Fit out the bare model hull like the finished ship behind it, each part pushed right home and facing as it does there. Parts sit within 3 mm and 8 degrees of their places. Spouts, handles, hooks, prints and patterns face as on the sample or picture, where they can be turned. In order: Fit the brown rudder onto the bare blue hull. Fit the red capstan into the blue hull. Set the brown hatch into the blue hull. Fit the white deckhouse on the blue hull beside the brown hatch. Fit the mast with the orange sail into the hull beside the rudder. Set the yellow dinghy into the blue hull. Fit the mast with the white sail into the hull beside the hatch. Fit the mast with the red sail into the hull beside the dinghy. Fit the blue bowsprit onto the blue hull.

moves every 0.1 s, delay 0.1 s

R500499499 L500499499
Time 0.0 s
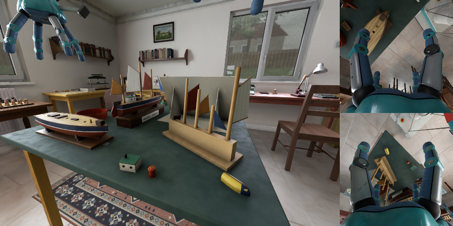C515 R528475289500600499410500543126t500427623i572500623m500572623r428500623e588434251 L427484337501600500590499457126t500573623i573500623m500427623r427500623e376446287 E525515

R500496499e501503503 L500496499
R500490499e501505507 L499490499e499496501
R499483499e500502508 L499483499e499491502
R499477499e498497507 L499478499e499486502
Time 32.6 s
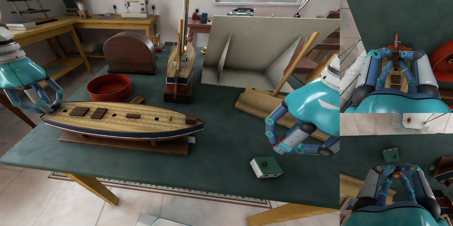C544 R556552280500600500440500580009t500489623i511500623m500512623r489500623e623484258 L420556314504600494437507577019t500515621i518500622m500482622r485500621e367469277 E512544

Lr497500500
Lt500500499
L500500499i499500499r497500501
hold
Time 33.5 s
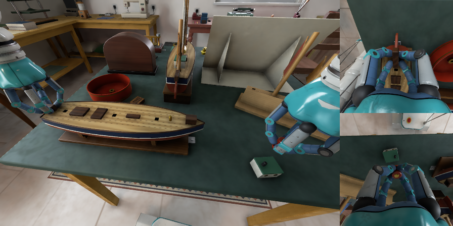C544 R556552280500600500440500580009t500489623i511500623m500512623r489500623e624484258 L420556314504600494437507577021t500515620i518500621m500481622r483500620e367469277 E512544

L504484499502499501500t500507503r501500502
L503485498504499502500r503500501
L502490498505499502500r506500500
L501495499504499501500r506500500
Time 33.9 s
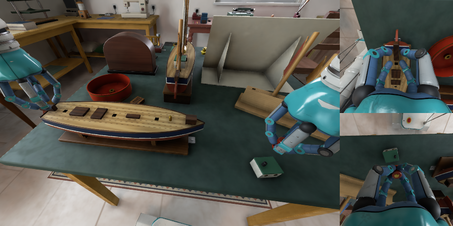C544 R556552280500600500440500580009t500489623i511500623m500512623r489500623e623484258 L421551314502600497436504577031t500522623i522500623m500478623r482500624e367466276 E512544

Lr506500500
Lr506500499
Lr506500499
Lr506500500
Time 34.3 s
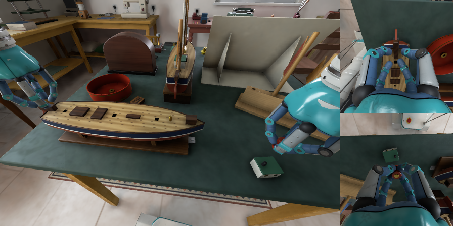C544 R556552280500600500440500580009t500489623i511500623m500512623r489500623e624484258 L421550314501600500435501576032t500523623i522500623m500478623r489500624e366466276 E512544

Lr505500500
Lr505500500
Lt500488495i482500491m500519491r517500488
Lt500497500i496500500m500504500r503500500
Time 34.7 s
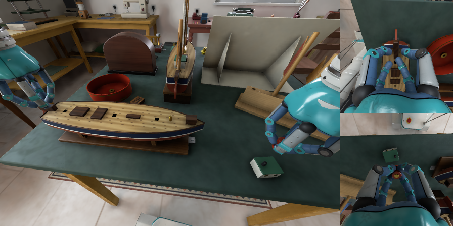C544 R556552280500600500440500580009t500489623i511500623m500512623r489500623e624484258 L421550314501600500435501576032t500523623i522500623m500478623r495500624e366466276 E512544

L499500499t500498501i498500501m500503501
Lt500500502i501500503m500499503
Lt500497501i498500501m500502501
Lt500496500i496500500m500504500r499500500
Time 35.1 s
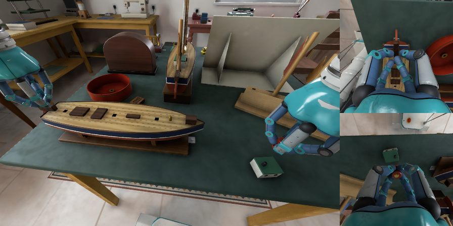C544 R556552280500600500440500580009t500489623i511500623m500512623r489500623e624484258 L421550314501600500435501576020t500518623i516500623m500484623r498500623e366466275 E512544

Lt500495500i495500500m500505500
Lt500495500i495500500m500505500
Lt500496500i495500500m500505500
Lt500495500i495500500m500506500
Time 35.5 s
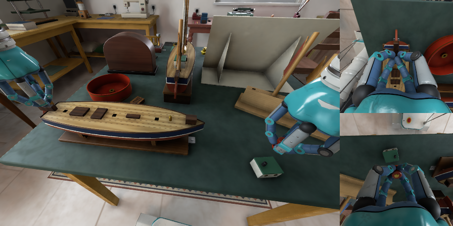C544 R556552280500600500440500580009t500489623i511500623m500512623r489500623e624484258 L421550314501600500435501576011t500512623i512500623m500489624r497500623e366466275 E512544

Lt500495500i495500500m500507499
Lt500494500i495500500m500508499
Lt500493499i494500499
Lt500494497i493500497m500510495r507500497
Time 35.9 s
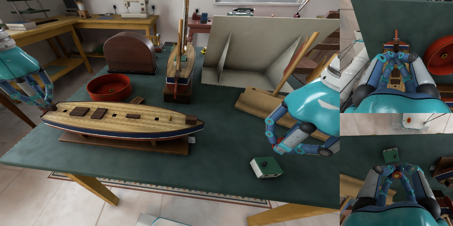C544 R556552280500600500440500580009t500489623i511500623m500512623r489500623e624484258 L421550314501600500435501576006t500509625i508500624m500491625r496500624e366466275 E512544

Lt500493496i492500496m500511494r507500496
Lt500493496i492500496m500511494
L500499500r507500496
Ri481499488r520499487 L500501500
Ri481499488r520499487 L500504500t500494497m500510495r506500496
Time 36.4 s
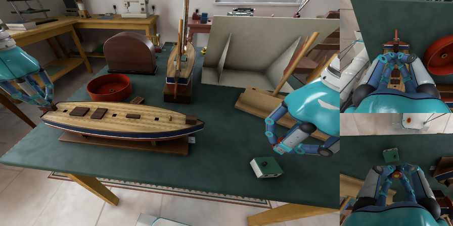C544 R556552280500600500440500580009t500489623i511500623m500512623r489500623e624484258 L421550314501600500435501576003t500508624i507500624m500492625r496500624e366466276 E512544

Ri481499488r520499487 L500505499
Ri481499488r520499487 L500506499
Ri481499488r520499487 L500508500m500509495
Ri481499488r520499487 L500510500t500486491i481500488m500520487r518500488
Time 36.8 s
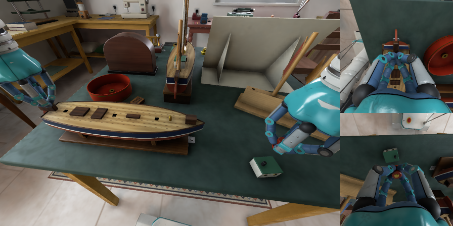C544 R556552280500600500440500580009t500489623i511500623m500512623r489500623e623484258 L421551314501600501435500576003t500508624i506500624m500493624r495500623e366467276 E512544

Ri481499488r520499487 L500512500t500474481i466500471m500535470r533500471
Ri481499488r520499487 L499515501t500467469i459500452m500544451r541500452
Ri481499488r520499487 L499516501t500468470m500543452r540500453
Ri481499488r520499487 L499500502t500468471i460500454m500543453r540500454
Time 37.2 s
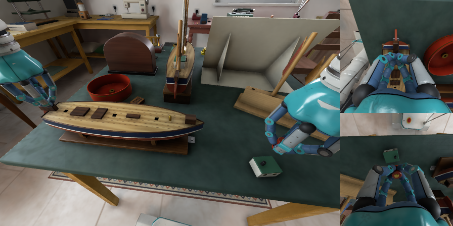C544 R556552280500600500440500580009t500489623i511500623m500512623r489500623e623484258 L421552315501600501435500576000t500506623i505500623m500494623r497500622e366467277 E512544

Ri481499488r520499487 L498500501
Ri481499488r520499487 L499501500
Ri481499488r520499487
Ri481499488r520499487
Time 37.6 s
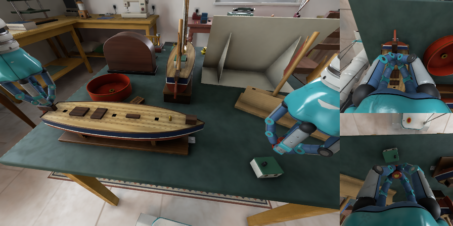C544 R556552280500600500440500580009t500489623i511500623m500512623r489500623e623484258 L421551314501600500435500576000t500506623i504500623m500494623r497500622e366467276 E512544

Ri481499488r520499487
Rt500514491i481499488r520499487
Ri481499488r520499487 L499498498t500469472m500542452
Ri481498488r520499487 L499494497t500474478i465500465m500537463r535500464
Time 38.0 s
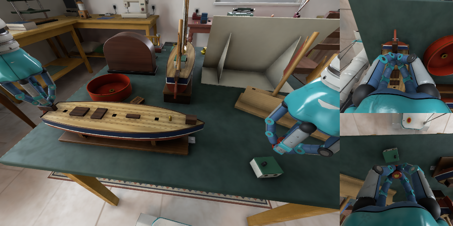C544 R556552280500600500440500580009t500489622i511500623m500512623r489500623e623484258 L421551314501600500435501576000t500506623i504500623m500494623r497500622e367467276 E512544

Rt500515491i480498487m500479486r521499486 L499492498t500479484i471500475m500531473r529500475
Ri479499487m500478486r522499486 Lt500485490i479500484m500524483r521500484
Ri478499486r522499485 Lt500492495i488500492m500514491r512500492
Ri478499486r522499485 Lt500498498i496500498m500506497r503500498
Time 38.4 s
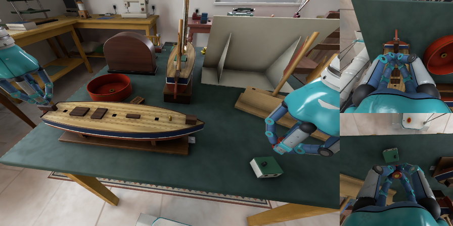C544 R556552280500600500440500580009t500489622i511500623m500512623r489500623e623484258 L421549314501600500435501576000t500507623i505500623m500493624r496500623e366466275 E512544

Ri479499486r522499485 Li496500497m500506496
R497495500i479499487r522499486 L500494500r504500497
R492490503i479499487r522499486 L500486500m500507496
R480487508i479498487r522499486 L502480501501501501500t500500499i499500499m500503498r500500499
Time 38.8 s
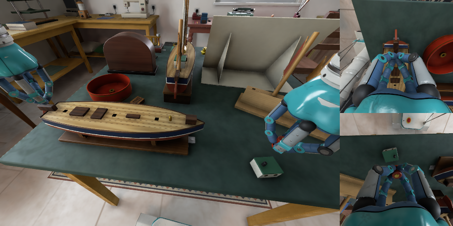C544 R555551280500600500440500580009t500489622i511500623m500512623r489500623e623484258 L421548314501600500435501576004t500509623i507500623m500492624r495500623e366465275 E512544

R466488513i479498487r522499486 L506478503501503501500t500513500i513500501m500488500r485500501
R457490517501499500500i479498487r522499486 L515486509500507500500t500526500i527500501m500473500r471500501
R453491520i479498487r522499486 L527498516499513500500t500526500i529500501m500472500r469500501
R452493521i479498487r522498486 L534506520500516500500i521500500r478500500
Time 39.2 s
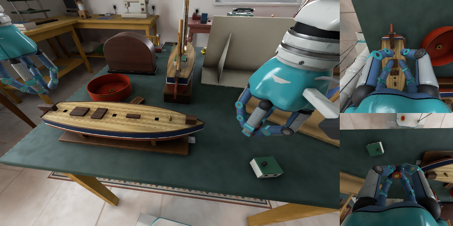C544 R540546287500600501439500579009t500489622i511500623m500512623r489500623e612484268 L426541317501600501442500581036t500526624i522500624m500477624r478500624e367463277 E512544

R452494520501500501500i479498487r522498486 L536508522500517500500t500506499i510500499m500490499r490500499
R451493519i479498487r522498486 L536508521500518500500t500501500m500497499
R451493519i479498487r522498486 L537508520501518500500
R456497518501499500500i479498487r522498486 L537508521501518500500t500499500
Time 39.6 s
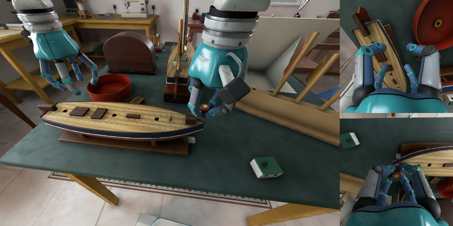C544 R518544296500600501439499579009t500489622i511500623m500512623r489500623e591484277 L442545326500600500466500594061t500537623i536500623m500463623r464500623e379472290 E512544

R462503515i479498487r522498486 L536508521500518500500m500501500e535511524
R474509510i479498487r522498486 L536508521500517500500i499500500r501500500
R488512504i479498487r522498486 L536507521501517500500
R497509501i479498487r522498486 L533507519501516500500t500499500m500501500
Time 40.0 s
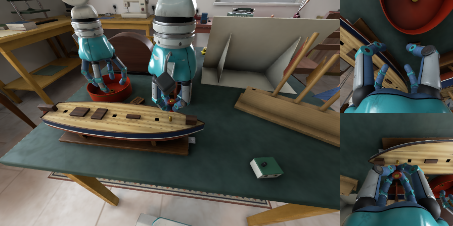C544 R504547302500600502438498579009t500489622i511500623m500512623r489500623e574485280 L458549336500600500492500600059t500536623i536500623m500464623r464500623e394478301 E512544

Ri479498487r522498486 L529506517500514500500
Ri479498487r522498486 L522504512500511500500
Ri479498487r522498486 L515502507501507500500
Ri479498487r522498486 L507500504501504500500
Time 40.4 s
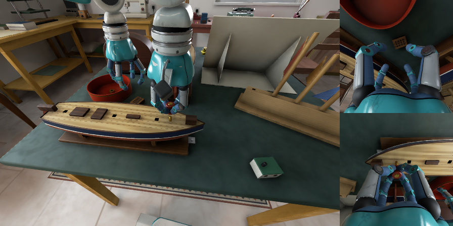C544 R503548302500600502438498579009t500489622i511500623m500512623r489500623e572487280 L470552343500600500512500599058t500535623i536500623m500464623r464500623e408482306 E512544

R500499499i479498487r522498486 L502499501
Ri479498487r522498486
Ri479498487r522498486
Ri479498487r522498486
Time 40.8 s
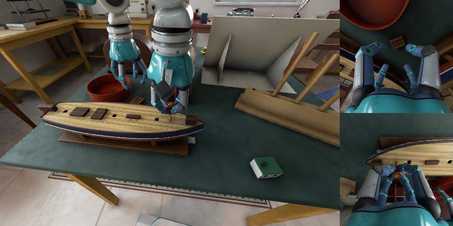C544 R503549302500600502438498579009t500489622i511500623m500512623r489500623e572487280 L471552344500600500515500599058t500535623i536500623m500464623r464500623e410482307 E512544

R500500499i479498487r522498486
R500502499501500501500i479498487r522498486
R499504499i479498487r522498486
R500504499i479498487r522498486
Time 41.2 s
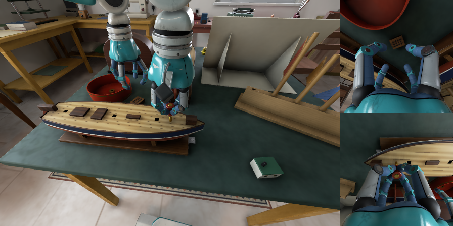C544 R503550302499600503438497579009t500489622i511500623m500512623r489500623e573487280 L471552344500600500514500599058t500535623i536500623m500464623r464500623e410482307 E512544

R500504499i479498487r522498486
R500505499i479498487r522498486
R500505499i479498486r522498485
R499504499i479498486r522498485
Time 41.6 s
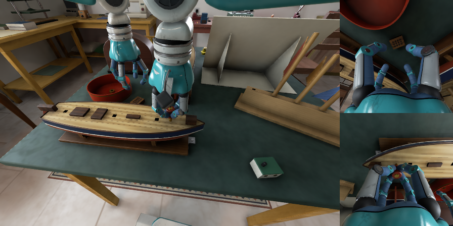C544 R504552302499600503438497579009t500489622i511500623m500512623r489500623e573489279 L471552344500600500514500599058t500535623i536500623m500464623r464500623e410482307 E512544

R499504499i479498486r522498486
R500504499i479498486r522498485
R500506499i479498486m500477485r522498485
R500508499i478498486r523498485
